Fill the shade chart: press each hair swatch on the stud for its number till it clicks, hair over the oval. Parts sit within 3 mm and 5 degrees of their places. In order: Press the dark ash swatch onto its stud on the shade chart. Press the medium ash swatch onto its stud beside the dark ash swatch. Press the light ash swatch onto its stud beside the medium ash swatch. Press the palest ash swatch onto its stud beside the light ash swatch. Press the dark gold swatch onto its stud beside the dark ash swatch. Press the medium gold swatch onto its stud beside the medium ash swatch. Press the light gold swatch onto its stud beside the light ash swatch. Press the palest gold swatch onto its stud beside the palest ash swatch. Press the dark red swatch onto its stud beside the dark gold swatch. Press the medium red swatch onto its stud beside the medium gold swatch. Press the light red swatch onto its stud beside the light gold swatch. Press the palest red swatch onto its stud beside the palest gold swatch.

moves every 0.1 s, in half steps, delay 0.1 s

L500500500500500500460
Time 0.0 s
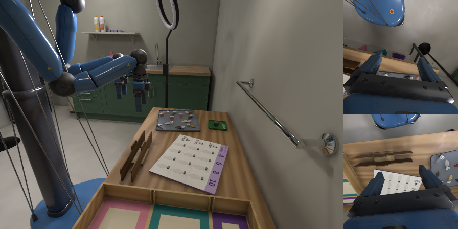C523 R464577450500600500505500600094e395541418 L420587527500600500505500600094e345542504

R499496494 L507498507500496500460
R499490482500502498500 L517496517500492500460
R500484465504504489500 L531494534500486500460
R499478449511504473500 L544494550500478500465
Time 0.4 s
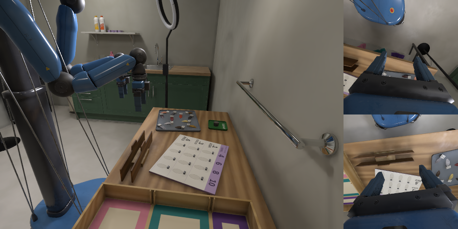C523 R464575448502600501506499600094e394541417 L423586529500600500501500600065e347543504

R497470433511506469500 L560490565500470500500
R496462420506508479500 L572488577500466500500
R497460414500510486500 L581486585502462500500
R499460413498510489500 L582488587502462500500
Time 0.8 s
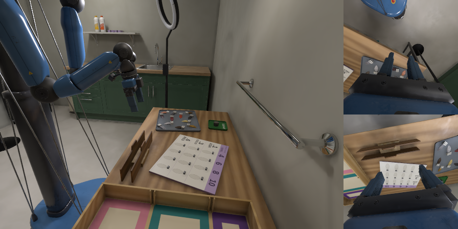C523 R463568432520598506511491599094e383545410 L437584544500600500477501597038e365546509

R501460413496508489500 L582488587500462500500
R499460413496508489500 L580486587500462500500
R497460410496510489500 L578486587502462500500
R495460410494510489500 L578486587502462500500
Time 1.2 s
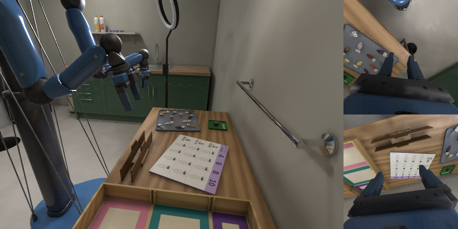C523 R463559413529596503516492598094e379546406 L455582564500600499450500587038e387545521

R495460410492510488500 L579486585500462498500
R497458410492510488500 L581486585500462498500
R497458412492510490500 L581488585502462498500
R499460413492510490500 L580488587502462500500
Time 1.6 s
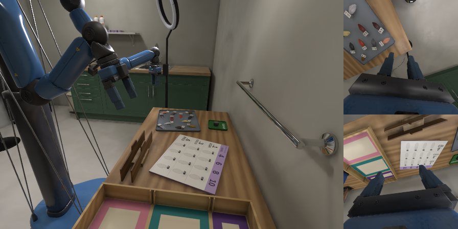C523 R462550393538593496523495597094e378546404 L472579583500600499427500568038e406537536

R499464421491510492500 L572488577500464500500
R499470435491510492500 L560488563502470498500
R498478453493506495500 L543492544502480498500
R497486469494504497500 L526496527500488498500
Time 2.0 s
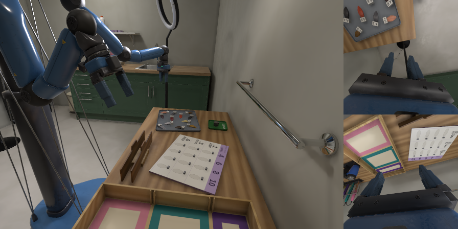C523 R462543377543590488529499596094e381545401 L487577599499600500412499548038e422522550

R499492484 L512498512500494498500
R499496494 L505498505
hold
hold
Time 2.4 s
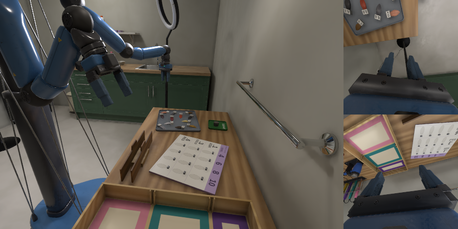C523 R462541374543589486531500595094e382545400 L489576602500600500411500545038e426517553

hold
B502499499
B506496498
L500500498 B511492497
B516487495
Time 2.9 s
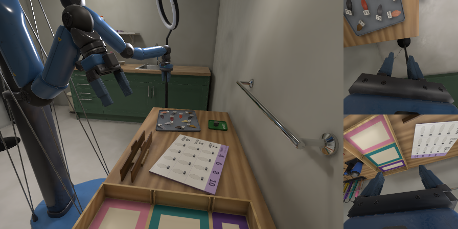C523 R462541373543589485531500595094e383545399 L491576600500600500411500545038e427517552

B521483493
B526480491
B529478490
B531477490
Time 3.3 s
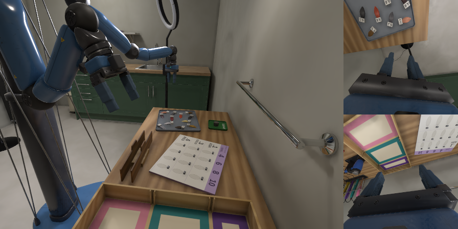C523 R470541362543589485533500594094e390545391 L504576588500600500412500547038e437517543

B532476490
B533475489
B533474489
B532475489
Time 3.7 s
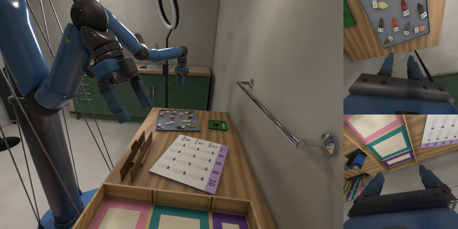C523 R481541346542589483536500593094e402545378 L522576571500600500414500550038e453517529

B529477490
B526480491
B523482493
B519486494
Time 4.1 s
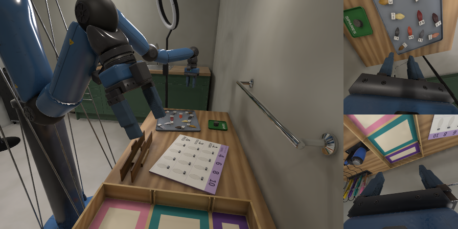C523 R490542331542589482539500592094e412545366 L538576555500600500415500553038e468517514

B514490495
B509494497
hold
hold
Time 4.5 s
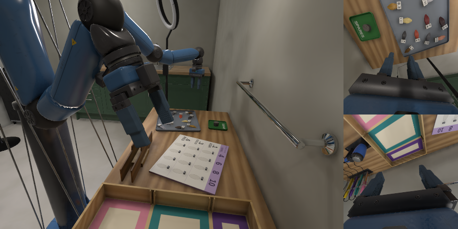C523 R494542325541589482540500592094e417545359 L544576549500600500416500554038e475517507

hold
hold
hold
hold
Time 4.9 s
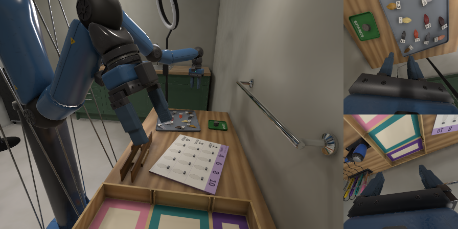C523 R493541326542589481540500592094e417545359 L543576550500600500416500554038e475517508

hold
hold
hold
hold
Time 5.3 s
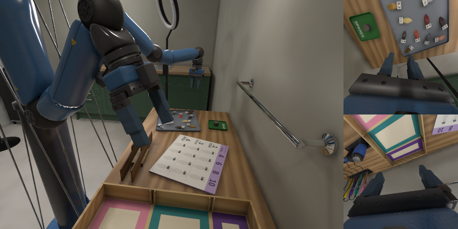C523 R493541326541589482540500592094e417545359 L544576549500600500416500554038e475517507

hold
R500506500 L500506500
R500516500e500516500 L500516500e500516500
R500528500e502530498 L500526500e500532500
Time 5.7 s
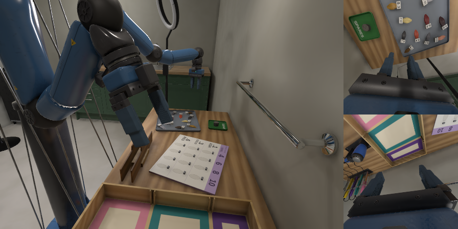C523 R493542326541589482540500592094e416545360 L543577549500600500416500554038e475517507

R500536500e502540498 L500536500e500540500
R500544500e498542502 L500544500e500540500
R500550500e494542504 L500550500e500542500
R500548500e494542502 L500548500e500540500
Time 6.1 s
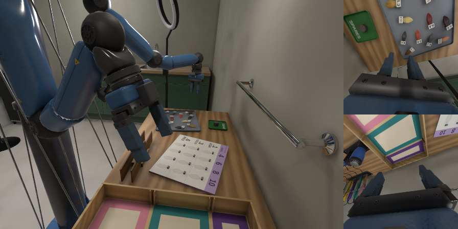C523 R493551326541589482540500592094e416553360 L543586549500600500416500554038e475525507

R498542500e498540500 L500542500e500540500
R498540500e500540500 L500540500e500540500
R500538500e502540498 L500538500e500542500
R500540500e502542498 L500538500e500542500
